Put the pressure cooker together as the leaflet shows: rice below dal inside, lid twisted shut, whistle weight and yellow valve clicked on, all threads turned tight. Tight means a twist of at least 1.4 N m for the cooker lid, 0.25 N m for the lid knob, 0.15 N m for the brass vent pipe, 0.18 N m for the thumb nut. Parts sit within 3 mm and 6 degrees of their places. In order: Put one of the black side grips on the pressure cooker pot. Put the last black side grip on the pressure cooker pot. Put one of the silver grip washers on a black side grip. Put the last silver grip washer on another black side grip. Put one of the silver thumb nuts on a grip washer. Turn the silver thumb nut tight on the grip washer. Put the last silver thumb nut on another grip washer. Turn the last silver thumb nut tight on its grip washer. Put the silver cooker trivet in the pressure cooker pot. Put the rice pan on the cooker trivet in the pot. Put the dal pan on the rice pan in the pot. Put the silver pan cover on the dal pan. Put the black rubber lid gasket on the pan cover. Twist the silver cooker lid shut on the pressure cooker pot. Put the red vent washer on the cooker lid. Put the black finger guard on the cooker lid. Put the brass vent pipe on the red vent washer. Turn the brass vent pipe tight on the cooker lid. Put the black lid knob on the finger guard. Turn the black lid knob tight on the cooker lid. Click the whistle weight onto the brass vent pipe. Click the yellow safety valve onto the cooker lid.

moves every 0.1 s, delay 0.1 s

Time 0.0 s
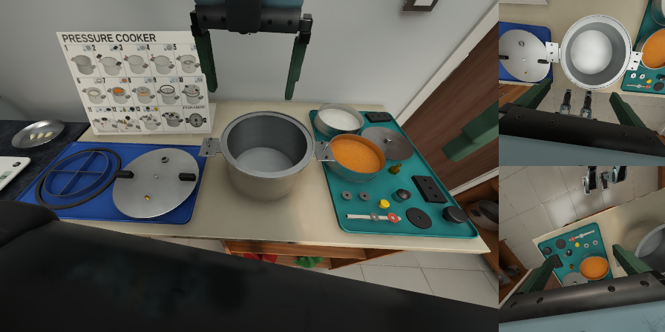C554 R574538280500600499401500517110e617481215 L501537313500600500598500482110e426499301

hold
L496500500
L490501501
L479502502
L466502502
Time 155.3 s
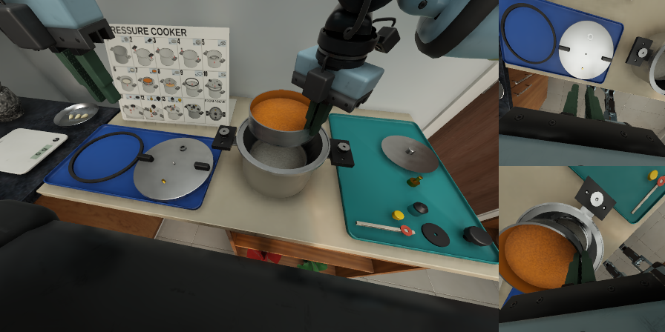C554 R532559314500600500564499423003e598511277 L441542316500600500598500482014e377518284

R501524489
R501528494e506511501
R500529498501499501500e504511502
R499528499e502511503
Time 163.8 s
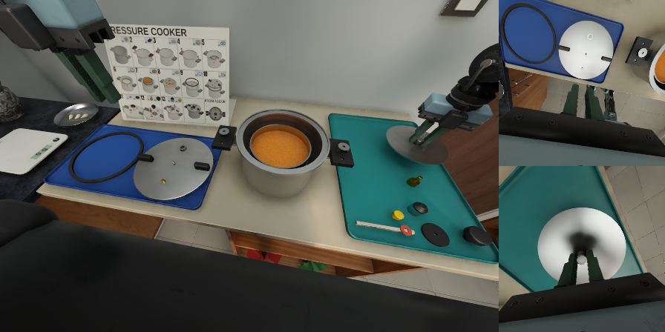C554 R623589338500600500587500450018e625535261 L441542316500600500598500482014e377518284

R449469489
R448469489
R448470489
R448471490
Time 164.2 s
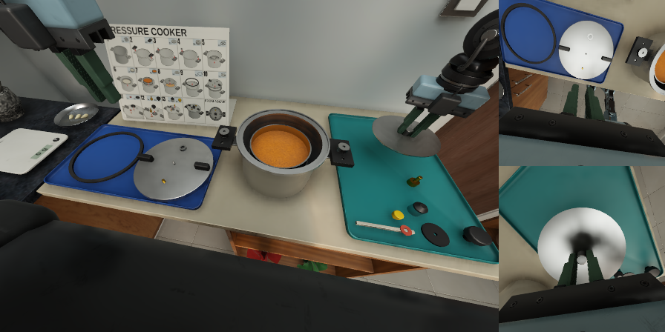C554 R602576334501600500587500450018e625527260 L441542316500600500598500482014e377518284

R447471490
R445477488
R443485488500500501500e483487513
R442493488e481488514
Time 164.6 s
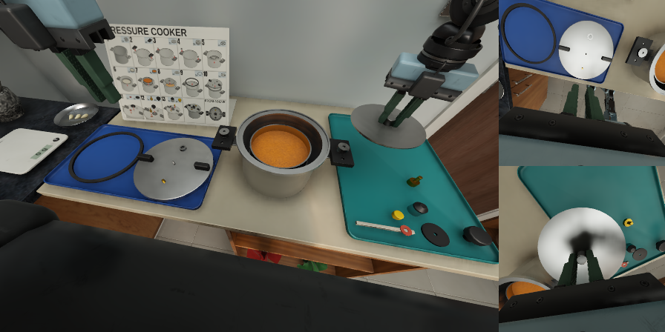C554 R580564329501600500587500450018e619521264 L441542316500600500598500482014e377518284

R441497488e477489517
R440500488
R443500488
R453501490
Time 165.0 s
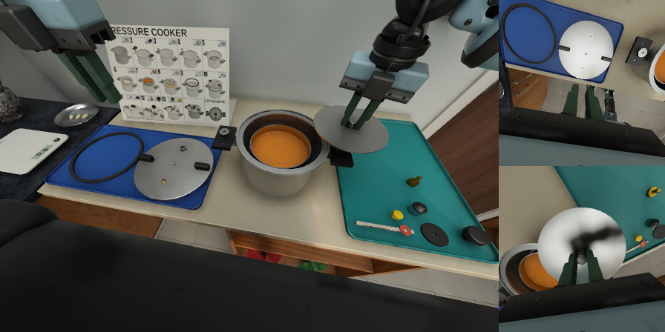C554 R554563324500600500587500450018e610517272 L441542316500600500598500482014e377518284

R464500493
R477500495
R487500497
R493500499
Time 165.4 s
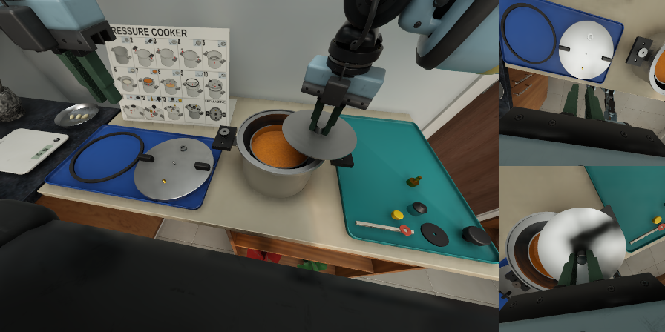C554 R538563321501600500587500450018e601515277 L441542316500600500598500482014e377518284

R497500500
hold
hold
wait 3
R494501501
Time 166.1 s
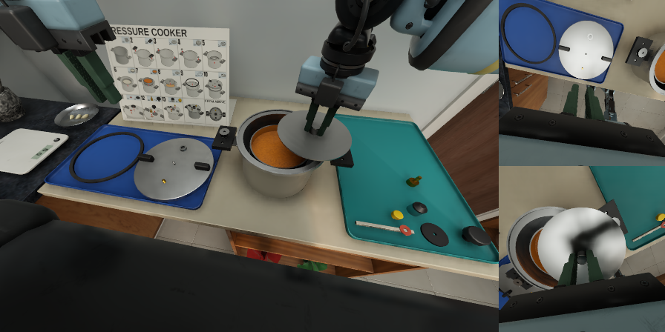C554 R536563321500600500587500450018e600515278 L441542316500600500598500482014e377518284

R487502503
R477505507
R470508510
R469511509
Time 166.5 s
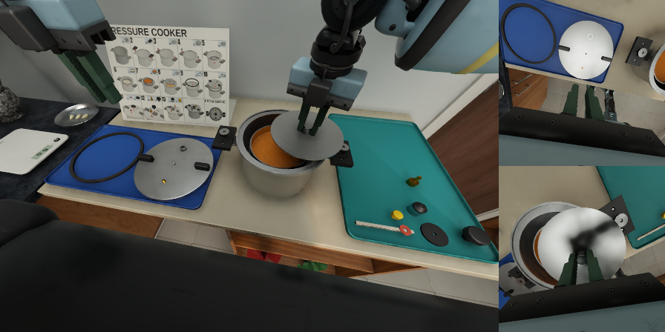C554 R531564322500600500587500450018e595516280 L441542316500600500598500482014e377518284

R475514507
R486519504e488505506
R495521501
R500516500
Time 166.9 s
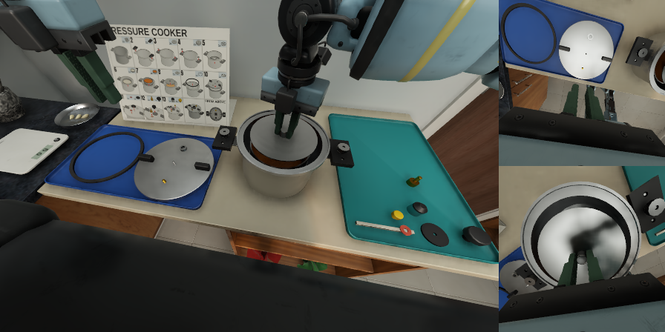C554 R521571325501600500587499450018e586518285 L441542316500600500598500482014e377518284

R501510500
R500504500
R500502500
hold
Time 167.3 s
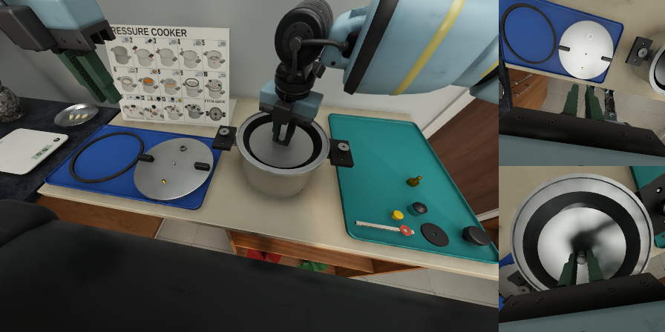C554 R521576325500600500587500450018e586520285 L441542316500600500598500482014e377518284

hold
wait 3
R500501500
R501503501
R501503501
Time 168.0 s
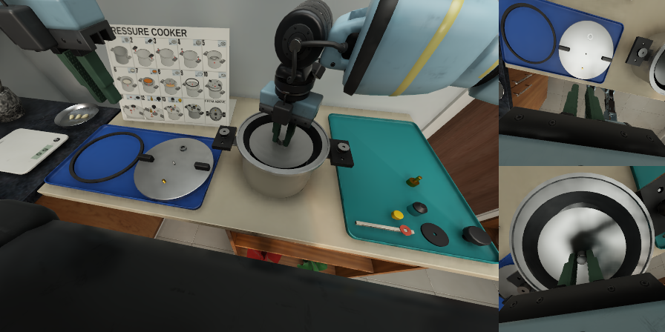C554 R521576325500600500587500450018e586520285 L441542316500600500598500482014e377518284

R500502501500500501513
hold
hold
R500501500
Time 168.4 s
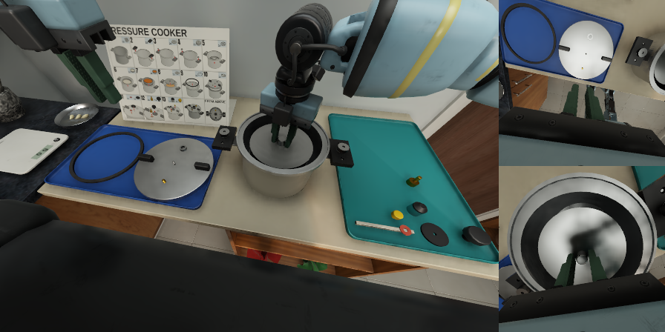C554 R521577326500600500587500450032e587521286 L441542316500600500598500482014e377518284

hold
hold
hold
R500493500 L497505503500499500500
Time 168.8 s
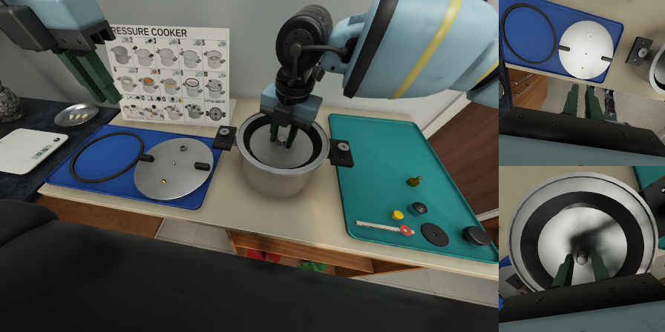C554 R521577326500600500587500450031e587521285 L441542316500600500598500482014e377518284

R501485500 L494511507500497500506
R505475497 L488522513500494500500
R512469493 L482532518500491500500e488514492
R525471487 L477540523500489500500
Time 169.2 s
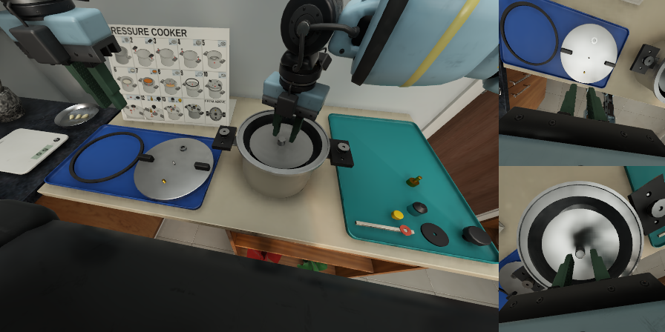C554 R522570325500600500587501450031e588518284 L437549320500600500599500488020e375521283

R538477480 L475543525500488500500
R547481476 L475546526500487500500
R551481474500500499500 L475546527501487501500
R551481472 L474546527501487501500
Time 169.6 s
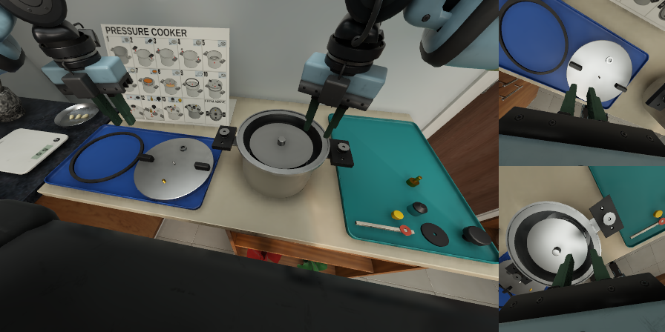C554 R539560316499600501587501450031e601514276 L426568331500600499600500507020e371529280

R551482472 L474546526501487500500
R551482473e538499461 L475544525500487500500e499511499
R552482473e535500459 L477541524500488500500e501508502
R552482473e532504459 L481532520501491500500
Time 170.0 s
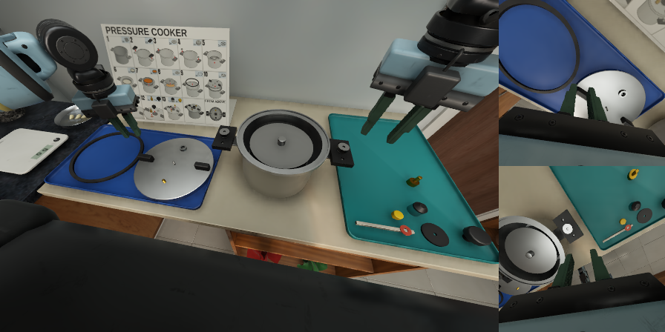C554 R561552304500600501587501450031e619513261 L416587342500600499597500525020e369535280

R551482473e527505460 L487523514501494500500
R547483475 L492514509501496500500
R541486478 L496508505
R530490485499501499500 L498504502500499500500
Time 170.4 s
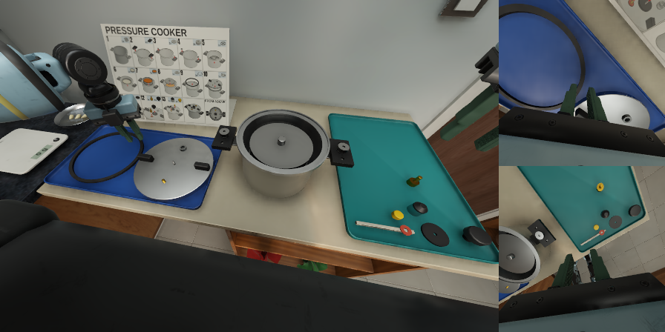C554 R581544293499600501587501451031e632515243 L410596347500600500594500534020e370538281

R518493491 L499502501
R508497496
hold
R500500500
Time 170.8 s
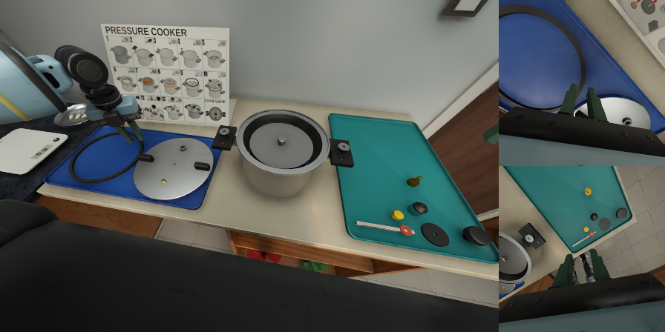C554 R589542289500600500587500450031e635517237 L410597348500600500594500534020e370538281

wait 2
L500505500
L500510500
L500515500
L500517501
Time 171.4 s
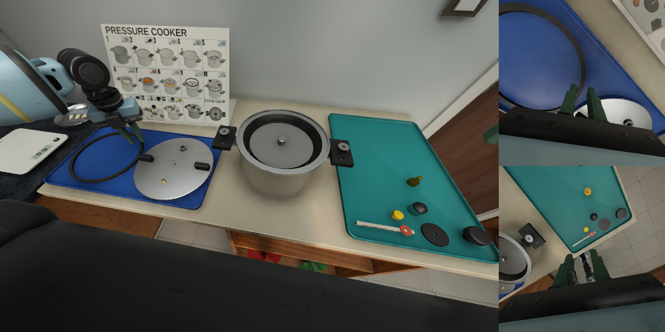C554 R588542290500600500587500450031e635517237 L410599347500600500594500534020e370539281

L500514500
L501509500
L500504500
L500502500
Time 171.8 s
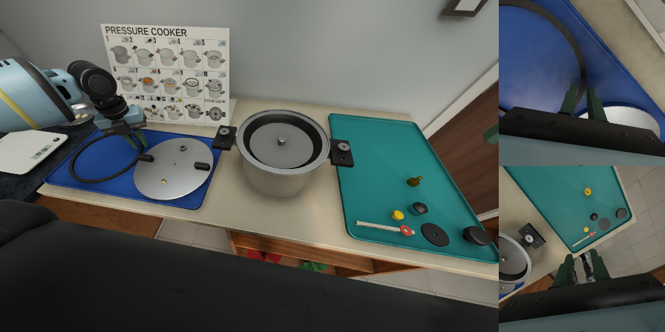C554 R588542290500600500587500450031e635517237 L410605348500600500594500534020e370541282

hold
hold
hold
L500500500500500500480
hold
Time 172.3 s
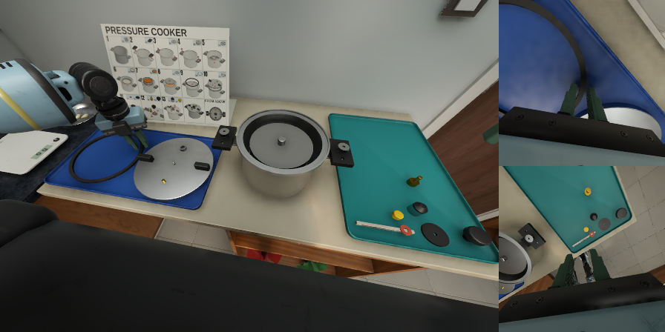C554 R588542290500600500587500450031e635517237 L410605348500600500594500534020e370541282

hold
hold
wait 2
L500493500
L500485500
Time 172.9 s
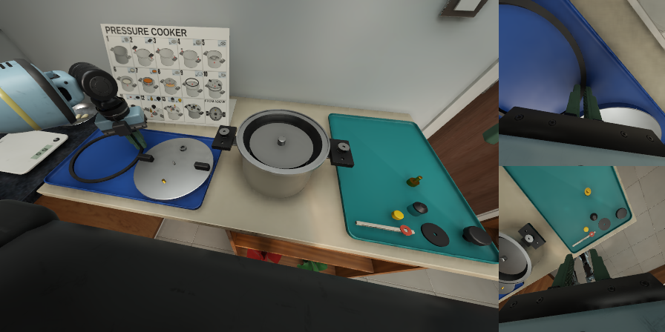C554 R588542290500600500587500450031e635517237 L410605348500600500594500534008e370541282

L502471500500501500500
L505462498500503500500
L514461494500511501500e501486500
L525469488500520501500e505486505
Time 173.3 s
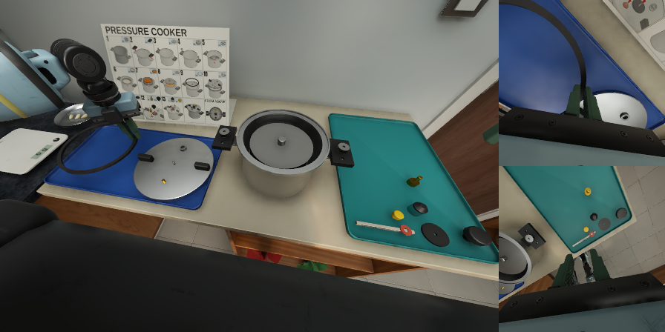C554 R588542290500600500587500450031e635517237 L412592347500600500595500531008e370538281

L538473483499530500500e508488508
L547475479499537500500e511489512
L551476477500540500500e514488514
L552476477500541500500
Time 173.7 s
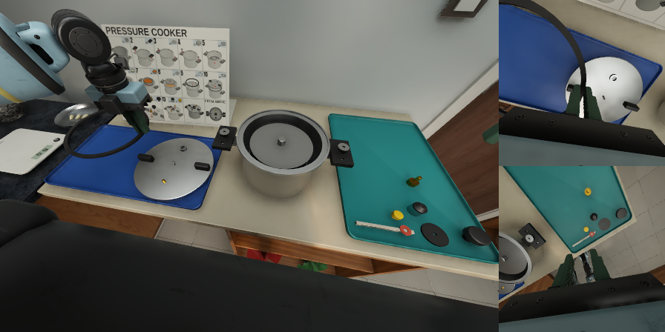C554 R588542290500600500587500450031e635517237 L429580339500600500599500484008e373533284

L552475478499541500500
L552477477499541500500
L553478477499542500500e528486521
L552480477500542500500e530485520
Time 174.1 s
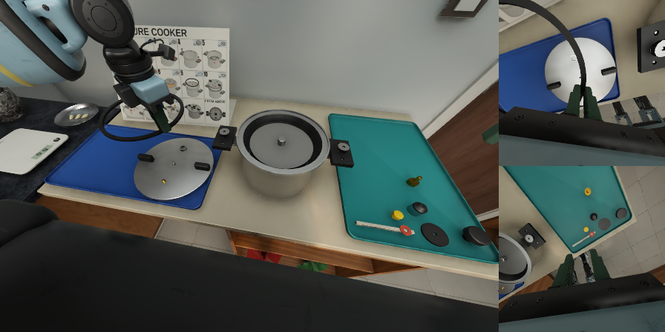C554 R588542290500600500587500450031e635517237 L451570329500600500571500430008e382528292

L553485476500542500500e535487521
L555491475500543500500e538489521
L556497476499544500500e543492521
L556500476499544499500
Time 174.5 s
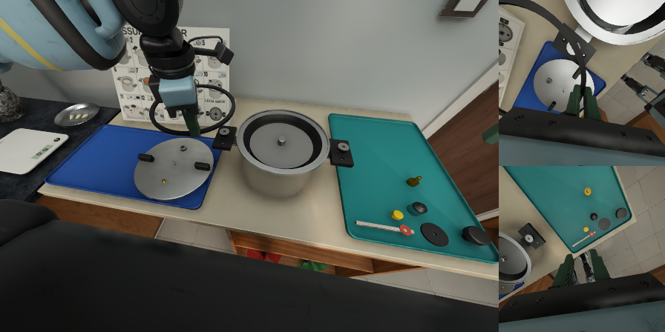C554 R588542290500600500587500450031e635518237 L474565319499600500515500401008e397522302

L554503476499543499500
L551501477500540499500
L542502481500533500500
L532502486501525500500e530497505
